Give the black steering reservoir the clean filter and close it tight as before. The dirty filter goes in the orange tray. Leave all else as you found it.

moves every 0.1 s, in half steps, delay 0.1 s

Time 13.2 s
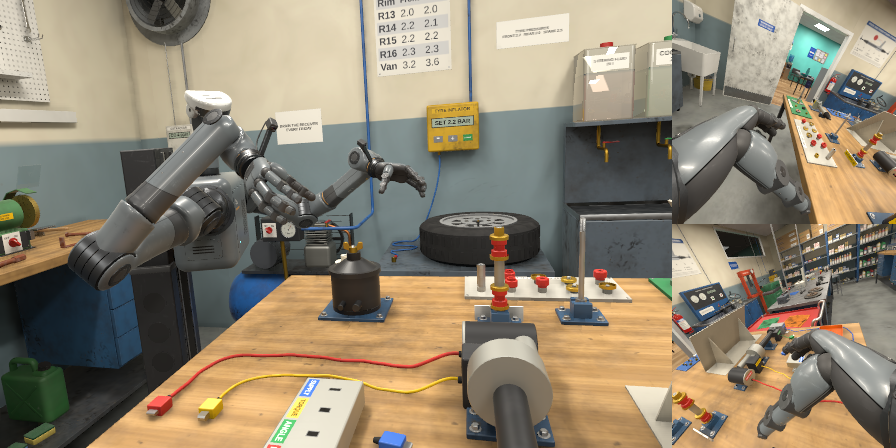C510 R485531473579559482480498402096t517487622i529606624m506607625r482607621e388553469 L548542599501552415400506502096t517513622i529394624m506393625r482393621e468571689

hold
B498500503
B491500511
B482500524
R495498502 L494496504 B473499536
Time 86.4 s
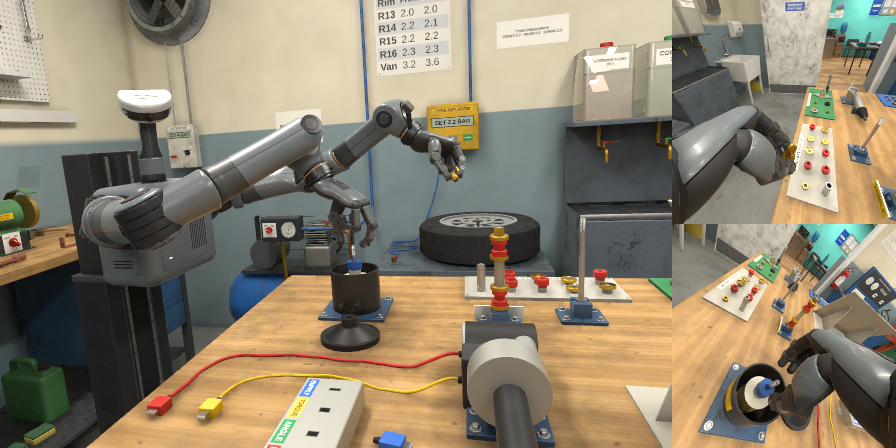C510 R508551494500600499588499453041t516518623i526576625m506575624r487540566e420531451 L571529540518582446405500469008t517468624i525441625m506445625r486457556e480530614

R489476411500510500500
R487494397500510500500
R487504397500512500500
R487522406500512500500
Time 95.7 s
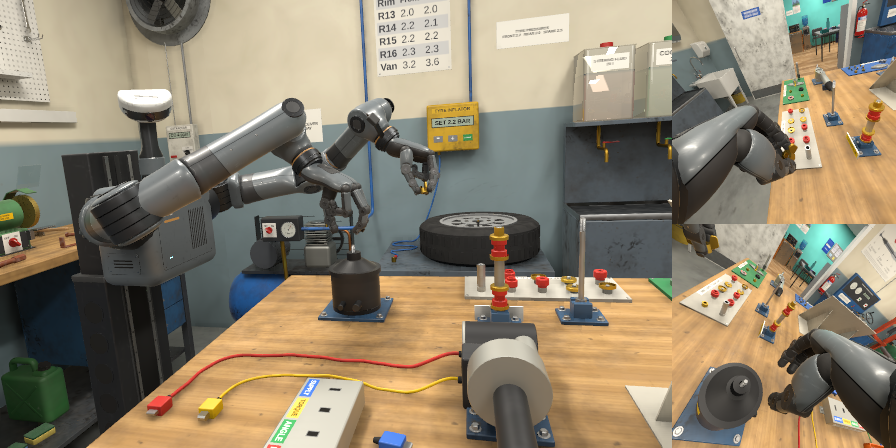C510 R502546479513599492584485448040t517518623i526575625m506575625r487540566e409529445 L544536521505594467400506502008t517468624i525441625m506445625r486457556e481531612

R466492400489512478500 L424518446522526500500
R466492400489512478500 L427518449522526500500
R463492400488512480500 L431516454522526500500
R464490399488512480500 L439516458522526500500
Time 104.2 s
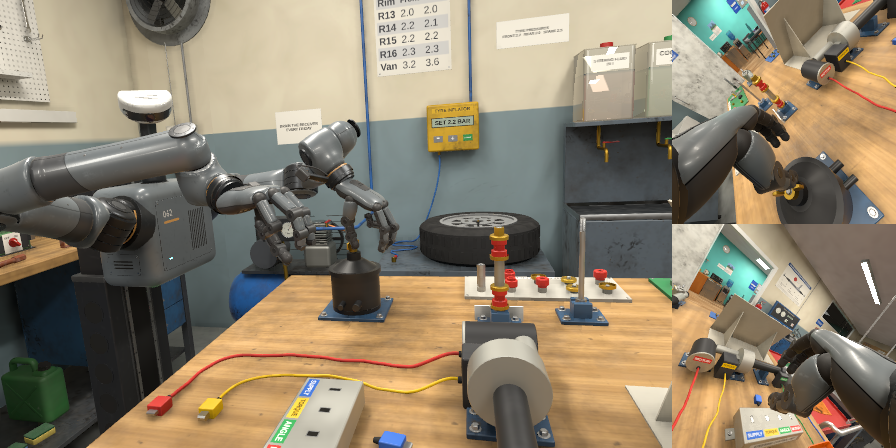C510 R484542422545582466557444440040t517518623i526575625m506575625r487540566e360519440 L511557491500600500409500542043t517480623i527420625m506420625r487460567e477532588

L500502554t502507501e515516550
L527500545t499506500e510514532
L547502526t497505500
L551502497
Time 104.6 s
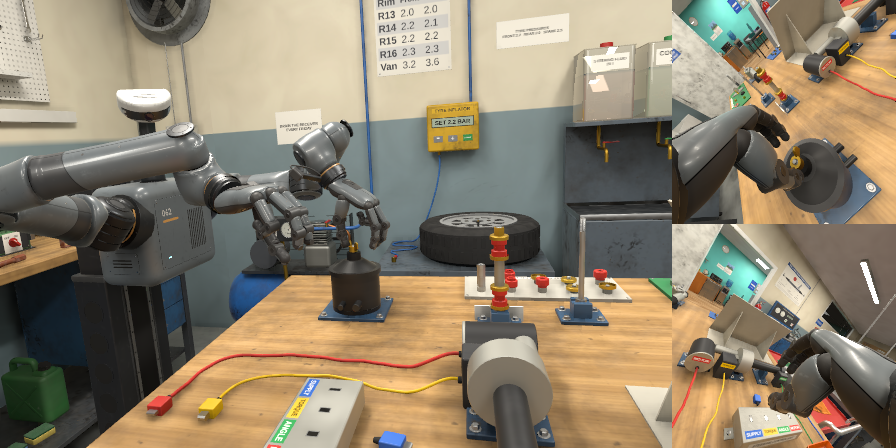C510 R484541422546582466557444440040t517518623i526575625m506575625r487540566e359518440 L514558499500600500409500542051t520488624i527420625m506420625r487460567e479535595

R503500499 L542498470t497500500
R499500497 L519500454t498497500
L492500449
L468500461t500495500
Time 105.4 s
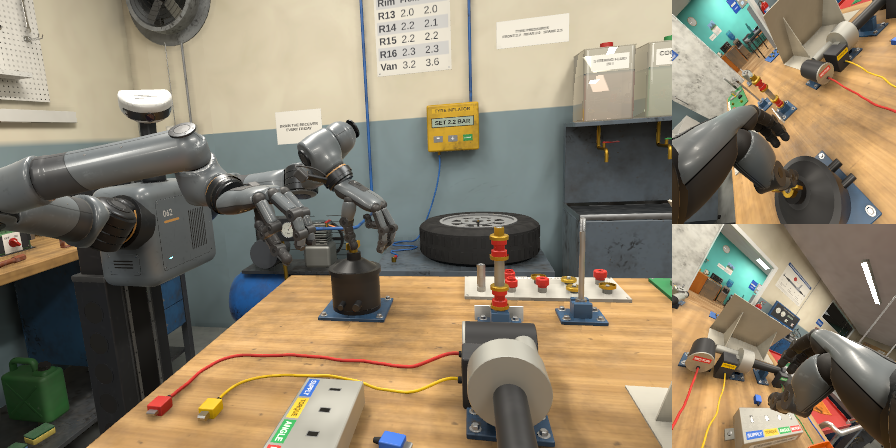C510 R484542422545582466557444440040t517518623i526575625m506575625r487540566e359518440 L512558490500600500409500542044t516481623i527420625m506420625r487460567e477533589

L507500553t501506500e513514549
L527500543t499506500e510512530
L540502523t497504500
L541502503t497502500
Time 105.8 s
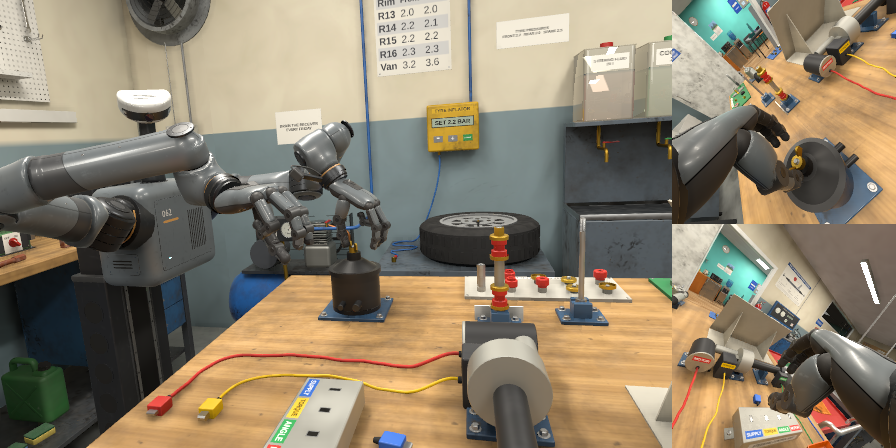C510 R484541422546582466557444440040t517518623i526575625m506575625r487540566e359518440 L515558500500600500409500542052t519489623i527420625m506420625r487460567e479535595

L530502489t497499500
L519500480
L513500480t500492500
R501502498 L506500479t503491500
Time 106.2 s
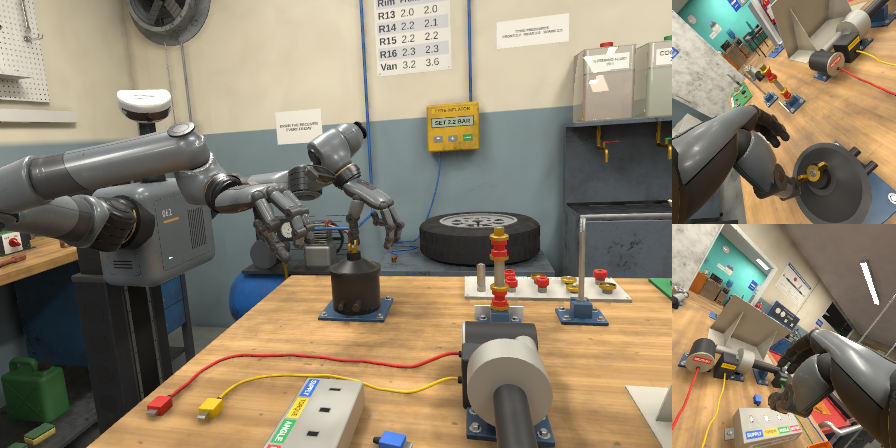C510 R484541423546582466557444440040t517518623i526575625m506575625r487540566e360518440 L520558498500600501409500542055t513492623i527420625m506420625r487460567e478534592

L500500478t505492500
L498500486
Lt501500501
hold
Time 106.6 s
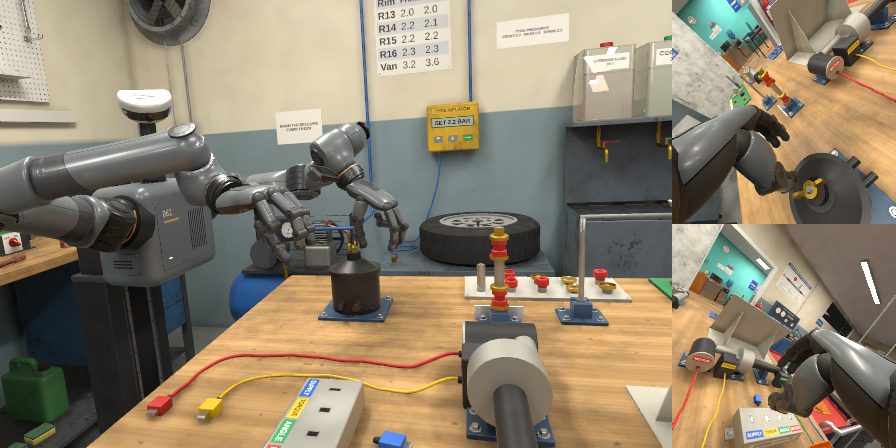C510 R484541422546582466557444440040t517518623i526575625m506575625r487540566e359518440 L520558494500600500409500542048t517485623i527420625m506420625r487460567e478533589

L500500500t500502500
Lt500501500
hold
hold
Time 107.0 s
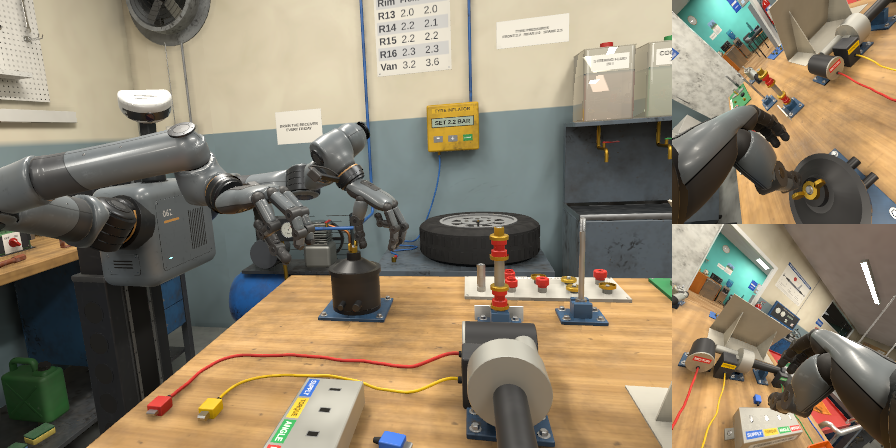C510 R484541422545582466557444440040t517518623i526575625m506575625r487540566e359518440 L520558494500600500409500542050t517486624i527420625m506420625r487460567e477533589

L497500492
L495500484
L496500487
hold
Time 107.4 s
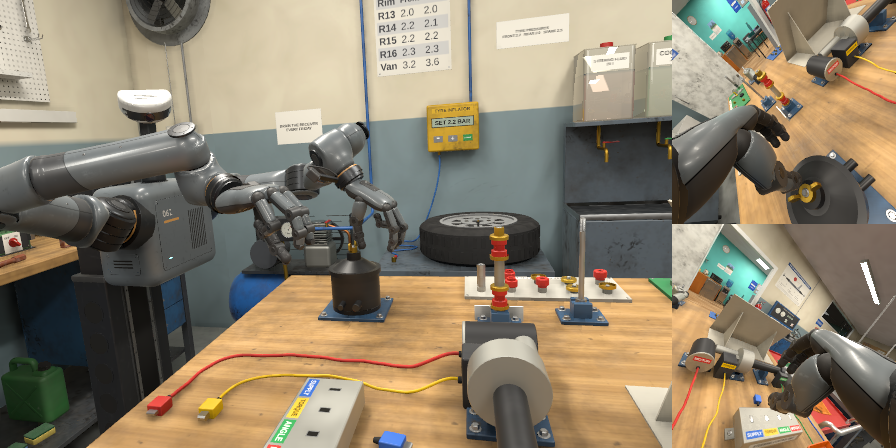C510 R484541422545582466557444440040t517518623i526575625m506575625r487540566e359518440 L520558492500600500409500542050t517487624i527420625m506420625r487460567e477533587

hold
hold
hold
L495500493
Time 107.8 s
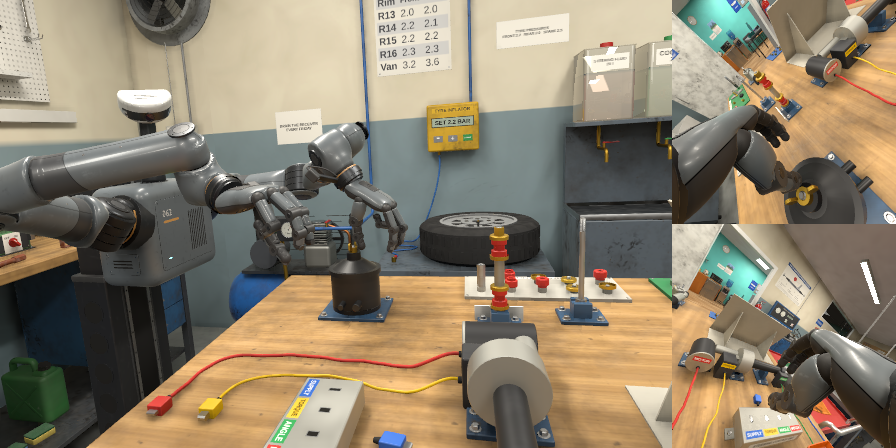C510 R484541422545582466557444440040t517518623i526575625m506575625r487540566e359518440 L520558492500600500409500542050t517487624i527420625m506420625r487460567e477533587

L489500486
L485498486
L484498492
L481500497
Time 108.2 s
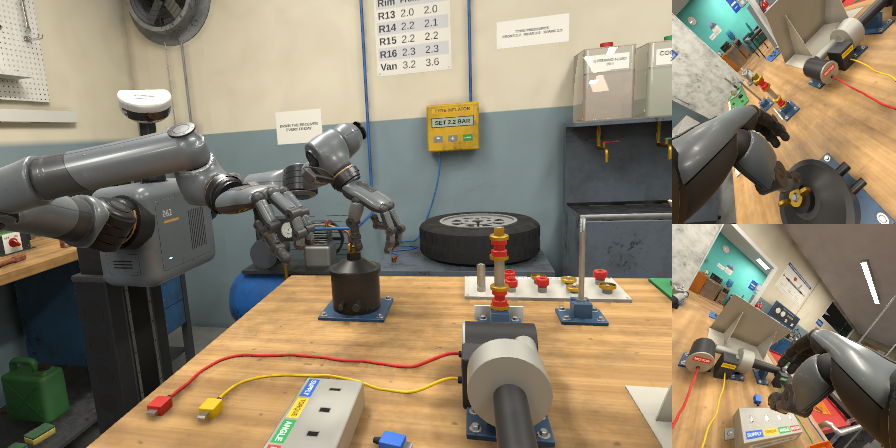C510 R484541422545582466557444440040t517518623i526575625m506575625r487540566e359518440 L517558489500600500409500542050t517487624i527420625m506420625r487460567e476532585

L481500502
L486502502
Lt501505500
Lt501507500
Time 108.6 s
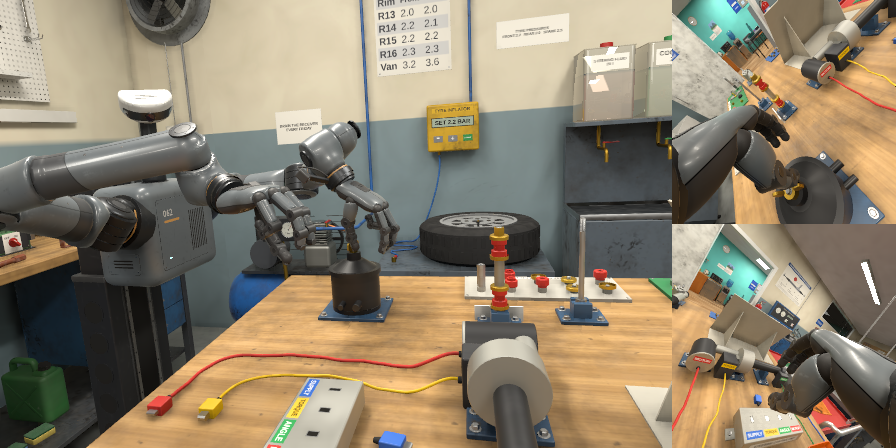C510 R484541422545582466557444440040t517518623i526575625m506575625r487540566e360518440 L515558490500600500409500542045t516482623i527420625m506420625r487460567e476532585

Lt501508500
hold
Lt502508500
Lt501508500
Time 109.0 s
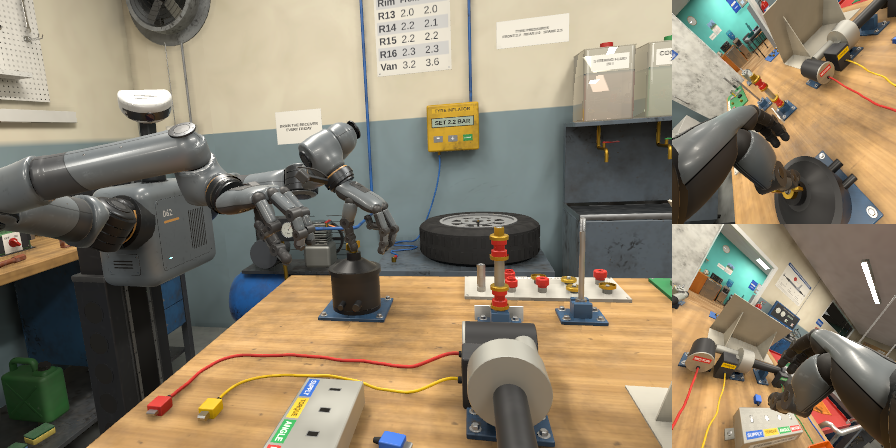C510 R484541422545582466557444440040t517518623i526575625m506575625r487540566e359518440 L515558489500600500409500542048t517484623i527420625m506420625r487460567e476532585

L493500501t501508500
L489500503
L487500507t500507500
hold
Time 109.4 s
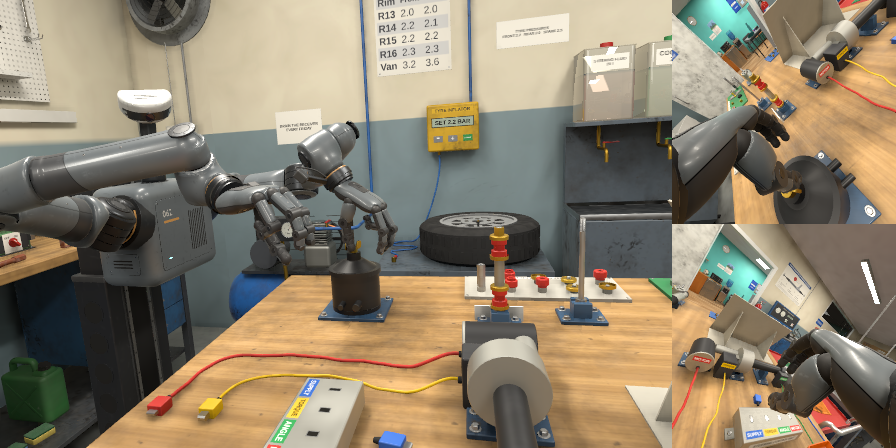C510 R484541422545582466557444440040t517518623i526575625m506575625r487540566e359518440 L514558489500600500409500542049t518486623i527420625m506420625r487460567e476532586

L492500503
Lt498509500
hold
L494500504t498510500
L490500506t498510500
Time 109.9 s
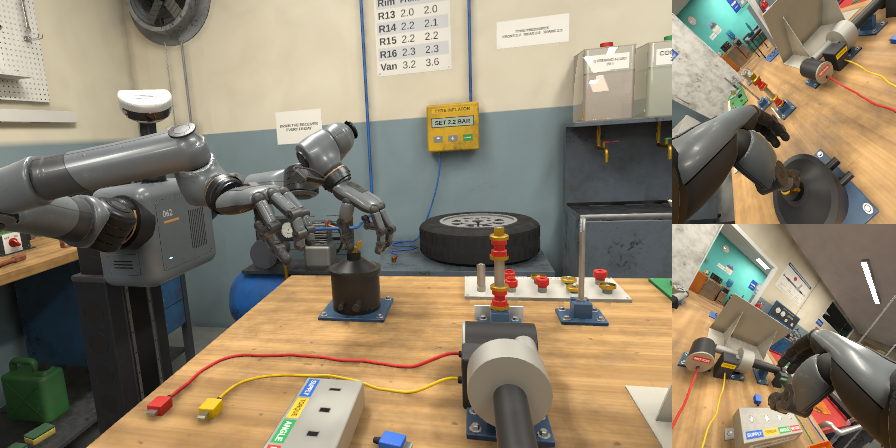C510 R484542422545582466557444440040t517518623i526575625m506575625r487540566e359518440 L513558490500600500409500542048t518484623i527420625m506420625r487460567e476532586

Lt497511500
L490500506
Lt497513500
hold
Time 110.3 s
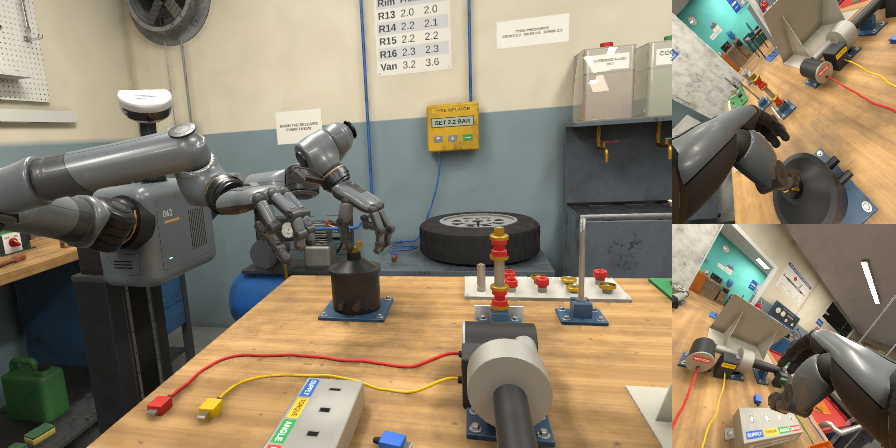C510 R484542422545582466557444440040t517518623i526575625m506575625r487540566e359518440 L513558490500600500409500542046t518483624i527420625m506420625r487460567e477532587

Lt497514500
Lt497515500
L496500503
L506498496t496515499
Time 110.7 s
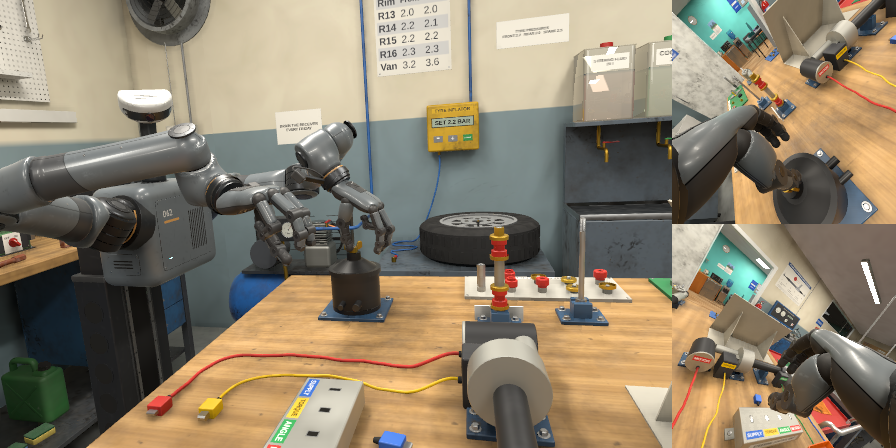C510 R484542422545582466557444440040t517518623i526575625m506575625r487540566e359518440 L513558490500600500409500542050t517487624i527420625m506420625r487460567e476532586

L513488493t497514499
L509466496
L501448507498500499500t498514498i501493500m500493500
L495438522496502495500t498514497i501490500m500490500e505484521
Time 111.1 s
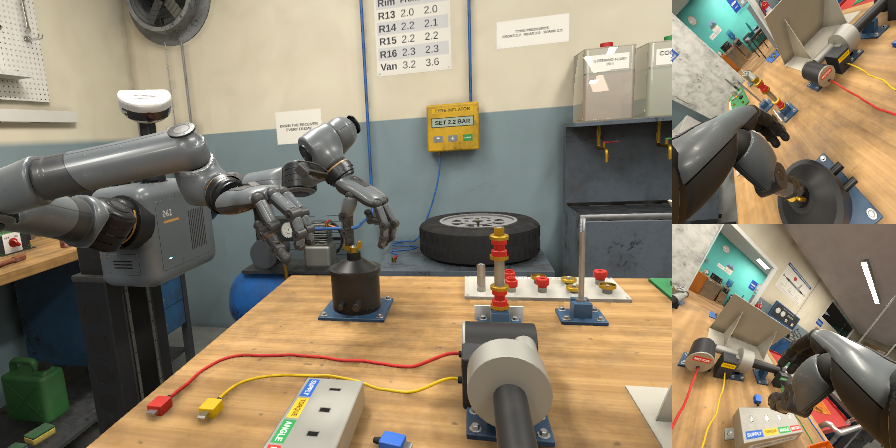C510 R484541422545582466557444440040t517518623i526575625m506575625r487540566e359518440 L515552489500600500409500542064t515500623i527419625m506418625r487460567e475529584

L494440538490504488500t501501500
L494452546484506478500t502493501
L492464555481508475500t502490502
L489466562480508474500
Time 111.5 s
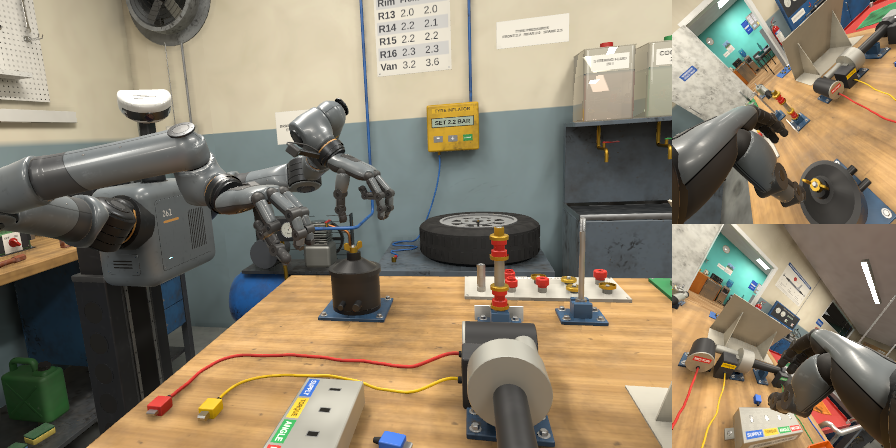C510 R484541422546582466557444440040t517518623i526575625m506575625r487540566e359518440 L514541498514598489412518545072t516499623i527410625m506410625r487460567e479529599

L489466566478508473500
L487466565481508472500t501499500e502522598
L488466563482508473500
L489470557482508478500
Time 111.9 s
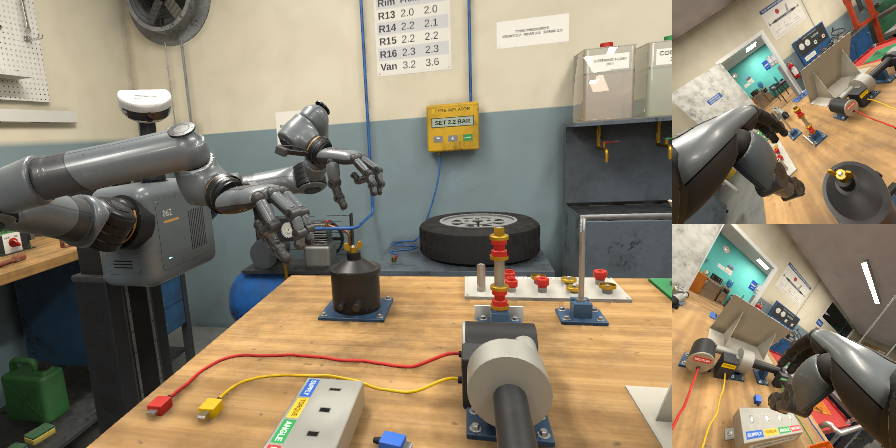C510 R484541422546582466557444440040t517518623i526575625m506575625r487540566e359518440 L512533512534590472422543545069t517496624i527410625m506410625r487460567e480533621

L492476547485506481500
L494484533489504486500
L496490521493502492500
L498496508497502496500
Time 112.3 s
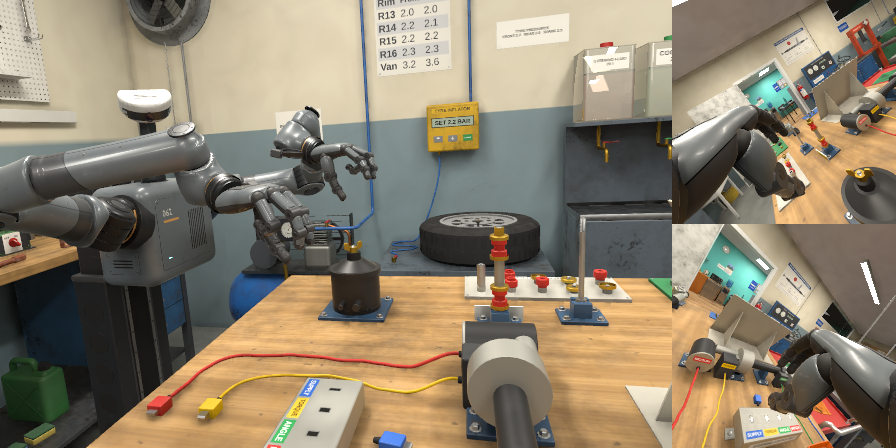C510 R484541422546582466557444440040t517518623i526575625m506575625r487540566e359518440 L511529520543582463429556543069t517496624i527410625m506410625r487460567e478535633

hold
hold
hold
hold
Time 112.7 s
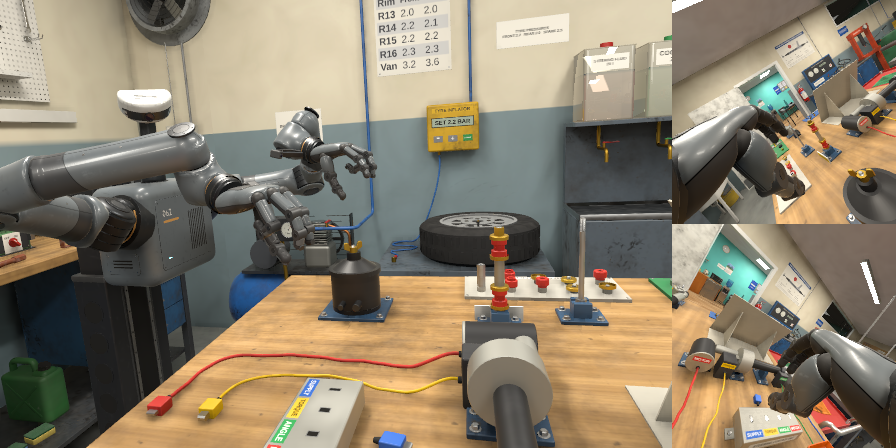C510 R484541422545582466557444440040t517518623i526575625m506575625r487540566e359518440 L511529520543582463429556543069t517496624i527410625m506410625r487460567e477535633

hold
hold
hold
hold
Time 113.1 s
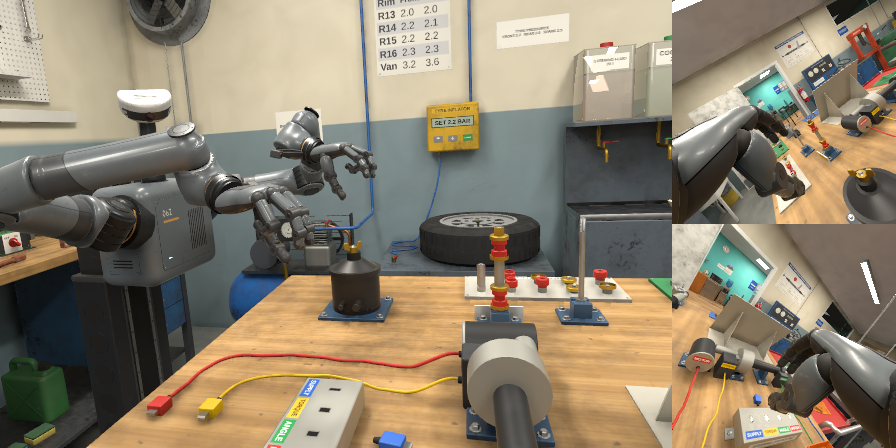C510 R484541422545582466557444440040t517518623i526575625m506575625r487540566e359518440 L511529520543582463429556543069t517496624i527410625m506410625r487460567e477535633

hold
hold
hold
hold
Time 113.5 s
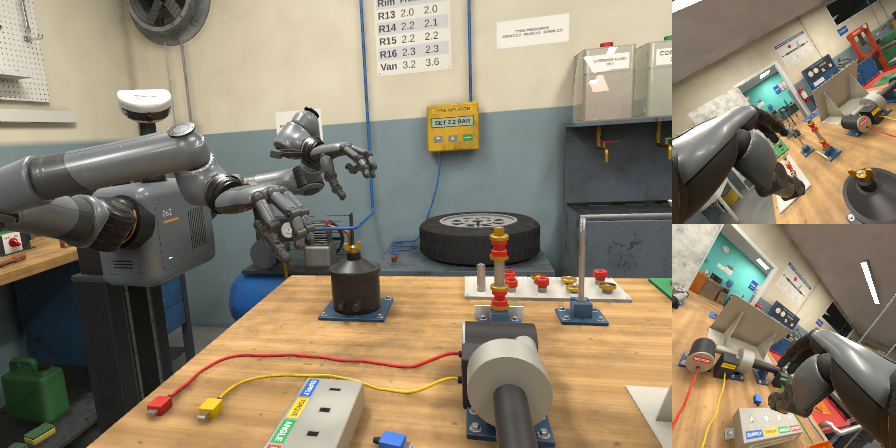C510 R484541422545582466557444440040t517518623i526575625m506575625r487540566e359518440 L511529520543582463429556543069t517496624i527410625m506410625r487460567e477535633

done
